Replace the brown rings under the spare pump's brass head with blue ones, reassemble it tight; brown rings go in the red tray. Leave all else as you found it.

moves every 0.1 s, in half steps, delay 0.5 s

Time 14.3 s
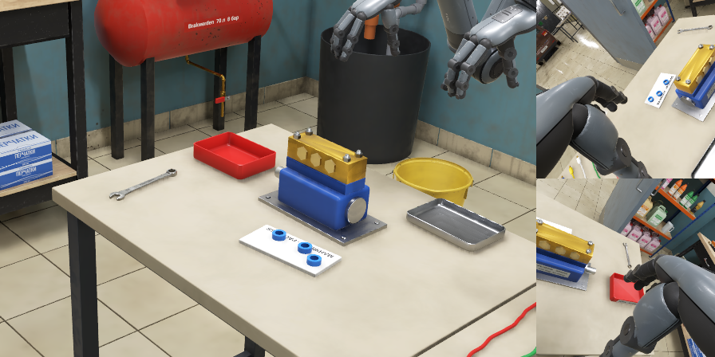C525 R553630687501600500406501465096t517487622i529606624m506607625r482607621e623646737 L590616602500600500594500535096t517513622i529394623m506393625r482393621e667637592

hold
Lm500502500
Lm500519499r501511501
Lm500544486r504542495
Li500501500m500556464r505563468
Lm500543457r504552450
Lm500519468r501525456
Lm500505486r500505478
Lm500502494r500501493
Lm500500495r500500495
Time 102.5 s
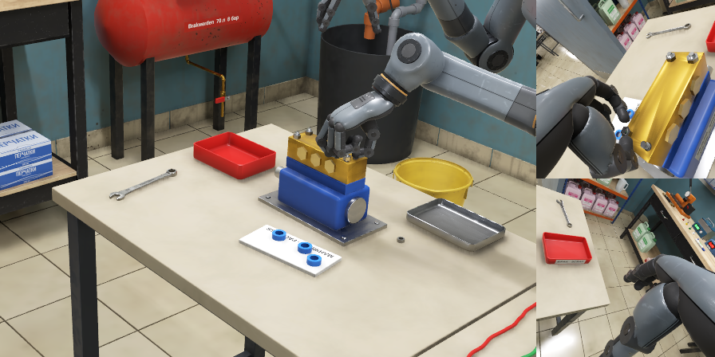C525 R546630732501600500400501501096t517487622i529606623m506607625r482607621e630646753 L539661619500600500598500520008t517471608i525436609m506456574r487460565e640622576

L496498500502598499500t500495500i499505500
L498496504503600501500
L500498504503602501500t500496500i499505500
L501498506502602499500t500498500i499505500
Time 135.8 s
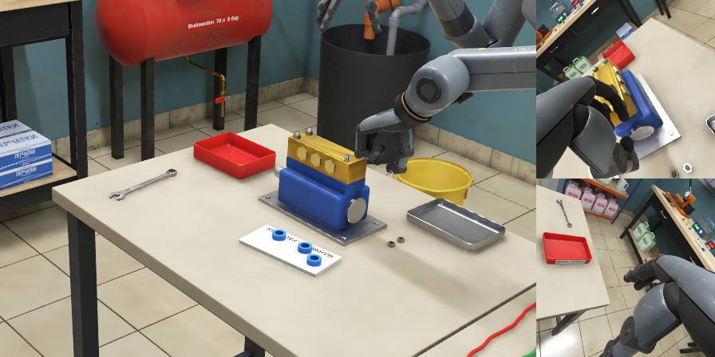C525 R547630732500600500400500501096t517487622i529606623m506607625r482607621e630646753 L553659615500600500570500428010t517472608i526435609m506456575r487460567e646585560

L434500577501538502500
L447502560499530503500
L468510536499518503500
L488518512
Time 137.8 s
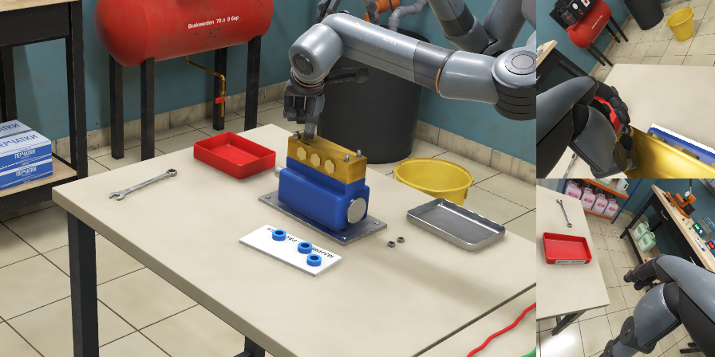C525 R546630732501600500400501501096t517487622i529606623m506607625r482607621e630646753 L522661649500600500516500401005t517469608i525440609m506456575r487460567e602609584

L502500496500422500500t501490496
L502500496500418500500t502489495i499510494m500500497r500500497
L503500498500418500500t503488495i499512493m500500497r500500497
L503500498500418500500t504486493i499513491m500500497r500500497e534548514
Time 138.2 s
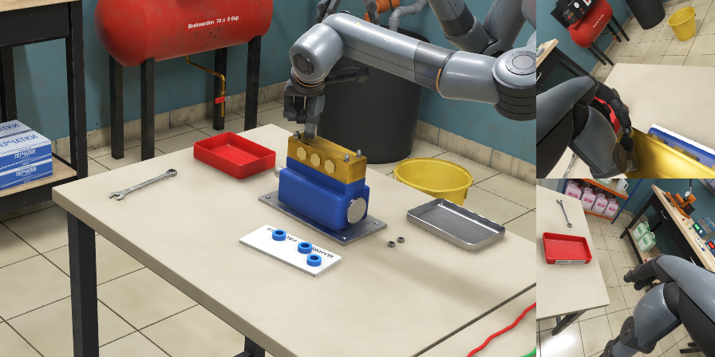C525 R546630732501600500400501501096t517487622i529606623m506607625r482607621e630646753 L522661649500600500518500402005t517471608i525444609m506456575r487460567e602609584

L504500500500418500500t505485492i499515490m500500497r500500497
L504500500498418501500t504488494i499512492
L504498500498418501500t502496499i500504498m500500501r500500501
L504498500500422500500t500501500i500499500
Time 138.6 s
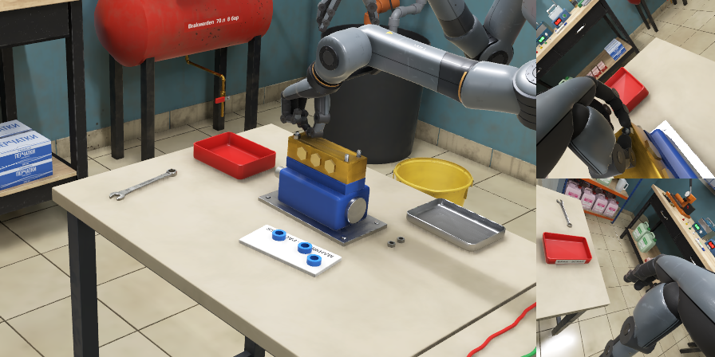C525 R546630732501600500400501501096t517487622i529606623m506607625r482607621e630646753 L522661648501600500566499425002t516468607i525444609m506456572r487460564e611612579

L504498502500450500500t500502500
Lt500503500i500497500
L500502500497496499500t500504500i500497500
Lt500504500i500496500
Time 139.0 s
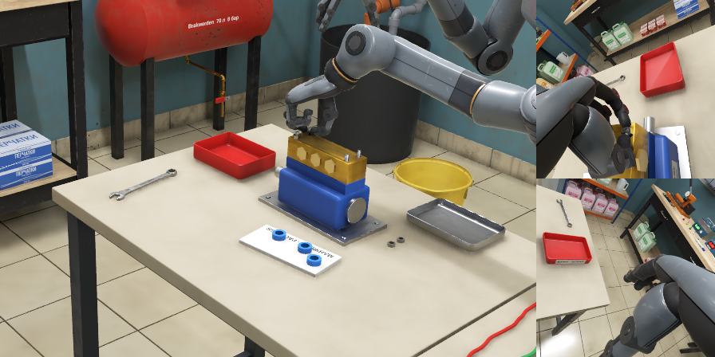C525 R546630732501600500400501501096t517487622i529606623m506607625r482607621e629646753 L522661648500600500597500476002t515468607i525444609m506456568r487460560e616622584

Lt501501500i500495500m500500503r500500502
Lt502500500m500500504r500500504
L500500500500504500500t502499500m500500504
L500500500500524500500
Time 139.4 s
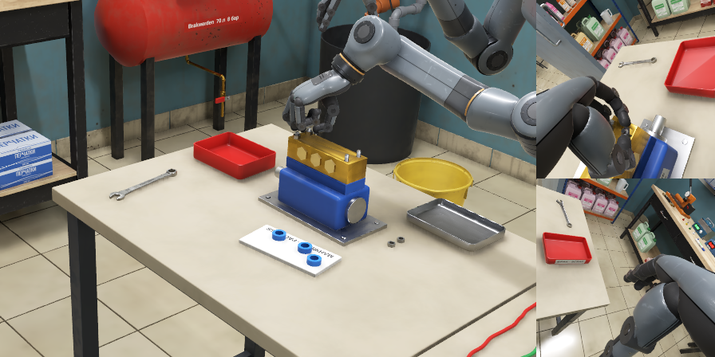C525 R546630732501600500400501501096t517487622i529606623m506607625r482607621e629646753 L523661648500600501599500514004t515469607i525442609m506456570r487460562e615628592

L500498500502546499500r500500501
L499498498502572499500m500500501r500500501
L498500501500592500500
L497498502501600502500
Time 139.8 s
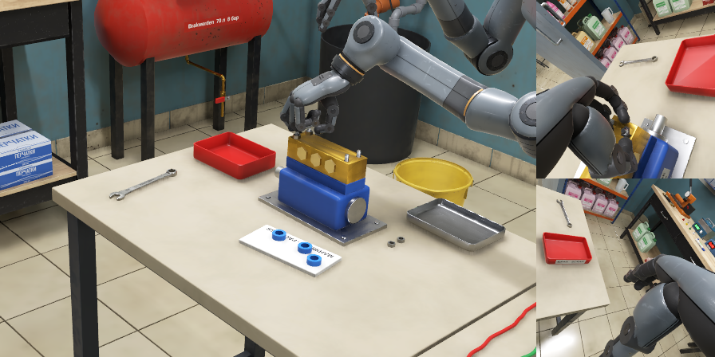C525 R546630732501600500400501501096t517487622i529606623m506607625r482607621e629646753 L523661648500600500599500514009t516472607i525437609m506456572r487460564e615629592

L497498502503602501500t501497500i500503500
L498498501502600499500t500495500i499505500
L499498503502602499500
L500498504502602499500i500505500
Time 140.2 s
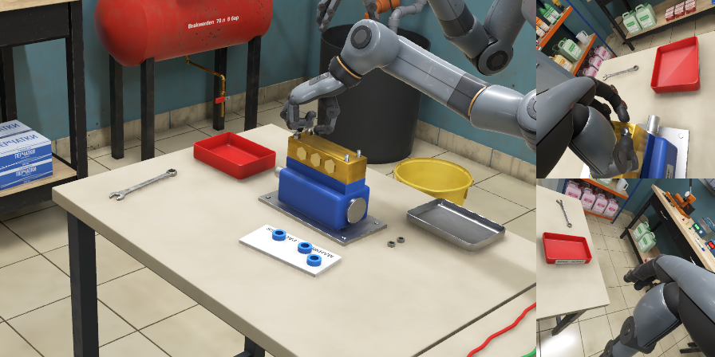C525 R546630732501600500400501501096t517487622i529606623m506607625r482607621e630646753 L523661648501600500598499482009t517472607i525436609m506456574r487460566e616624586

L499498505503596501500t500503500i500501500
L500498504502562499500t501496497i500506496m500500499r500500499
L501498502501518497500t502489494i499512492m500500497r500500497
L502500499499462498500t503482491i499516489
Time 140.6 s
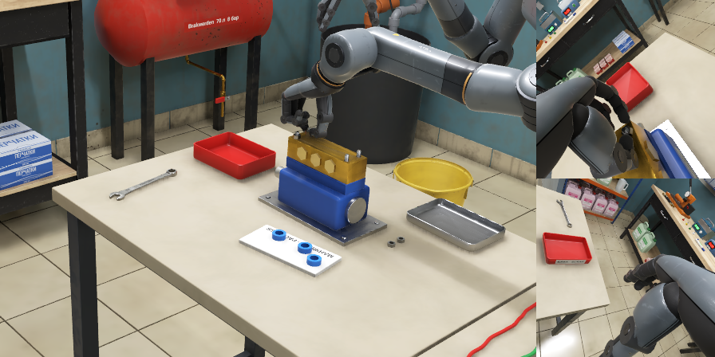C525 R546630732500600500400500501096t517487622i529606623m506607625r482607621e630646753 L522661648500600499560499420005t517469607i525439609m506456575r487460567e610611579

L502500496500418500500i499516490m500500497r500500497
L502500496500400500500t503482492m500500497r500500497
L503500498500398500500m500500497r500500497e557522475
L504502500500398500500t503483491i499517489m500500497r500500497
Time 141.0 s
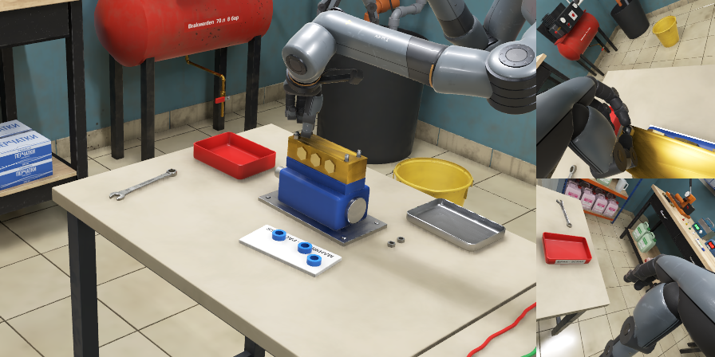C525 R546630732501600500400501501096t517487622i529606623m506607625r482607621e630646753 L522661649500600500501500400002t517468607i525443608m506456575r487460566e598607586

L504502500500398500500m500500497r500500497
L504502500501400502500
L505502501501398502500t503487493i499513492m500500498
L504502502500398500500t501495498i500505498m500500501r500500501
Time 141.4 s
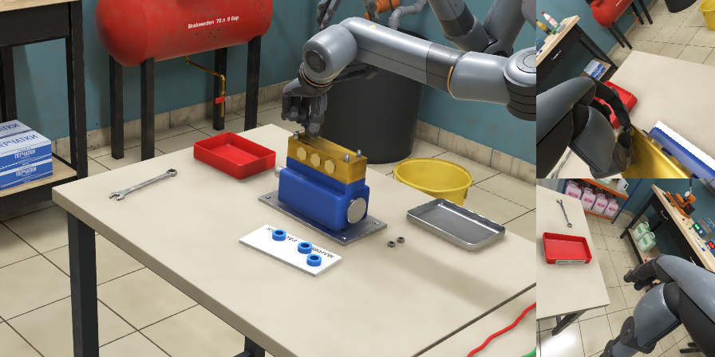C525 R547630732501600500400501501096t517487622i529606623m506607625r482607621e629646753 L522661648500600499546499411001t517467607i525443608m506456571r487460563e606608579

L504500502500406500500t500501500i500499500
L502500503498440501500t500501500
L502502503498482501500t500503500i500497500
L499502503500536500500t500503500i500497500
